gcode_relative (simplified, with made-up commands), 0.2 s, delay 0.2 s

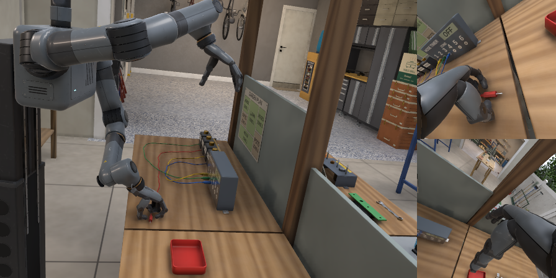R 585 22 511, 0 0 -100, 100 0 0, 96, tips 17 -13 122, 29 106 123, 6 107 125, -18 107 121. L 400 -32 -2, 1 -3 -100, -81 -59 2, 15, tips 17 -25 107, 26 -68 108, 6 -44 75, -13 -40 66. Base. Camera 592 -1207 705, -2 95 -30, 99 6 13

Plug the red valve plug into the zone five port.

T2 G91 G1 X0.0 Y0.0 Z0.0 A0.0 B0.0 C0.0 S8.9
T2 M100 (thumb) 0.0 -2.0 1.0
T2 M100 (index) 0.0 2.0 0.0
